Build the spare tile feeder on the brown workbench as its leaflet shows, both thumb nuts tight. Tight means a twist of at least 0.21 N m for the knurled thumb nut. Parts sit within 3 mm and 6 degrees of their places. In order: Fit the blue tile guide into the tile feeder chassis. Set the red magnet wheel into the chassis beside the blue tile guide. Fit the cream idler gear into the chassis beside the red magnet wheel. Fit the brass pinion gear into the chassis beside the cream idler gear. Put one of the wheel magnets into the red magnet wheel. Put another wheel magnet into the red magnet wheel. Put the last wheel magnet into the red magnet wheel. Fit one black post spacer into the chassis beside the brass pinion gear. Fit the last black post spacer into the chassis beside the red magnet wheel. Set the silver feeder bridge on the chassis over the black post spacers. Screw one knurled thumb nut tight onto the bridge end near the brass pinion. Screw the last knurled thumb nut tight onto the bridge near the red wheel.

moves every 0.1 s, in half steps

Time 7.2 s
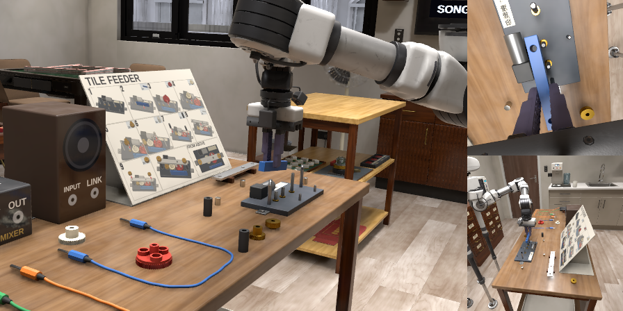C512 R527570543500600499586500449013e511495453

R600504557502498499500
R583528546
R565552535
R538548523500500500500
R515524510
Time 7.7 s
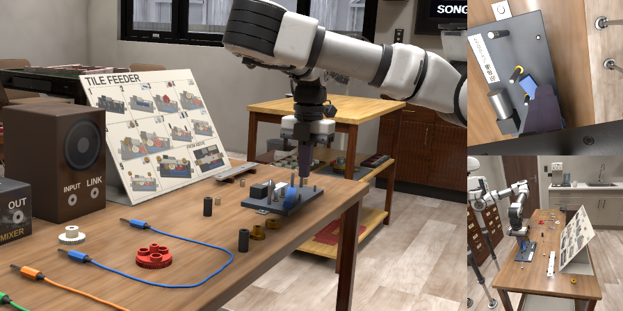C512 R544578552500600499587500450000e509498471

hold
hold
R498500497505498497534
R495500491512494493500
R492500482525490488500
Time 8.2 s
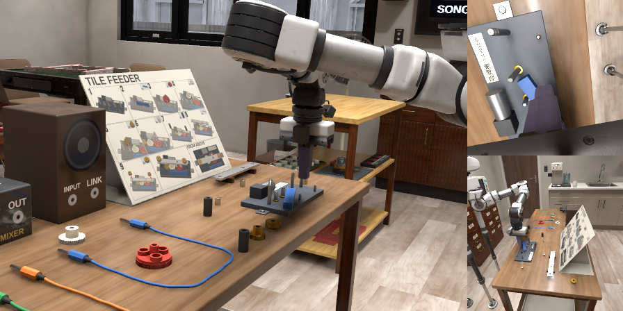C512 R544578551503600506588500453000e509499468

R489498476534488483500
R487498473538486481500
R485498474538486481500
R485498474540486482500
R484496472541486484500
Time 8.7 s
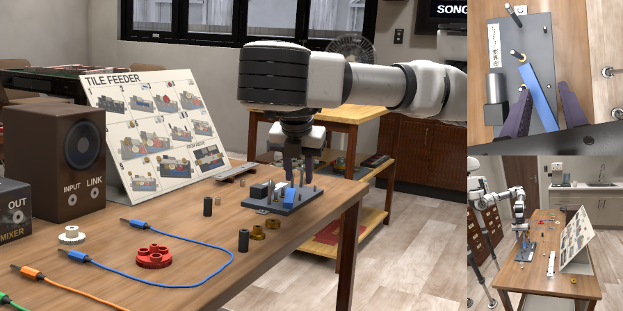C512 R540577544516590541593500464034e514513435

R483496473541486487500
R483494473541484487500
R483494473542484488500
R483494473542486488500
R484498472538488490500
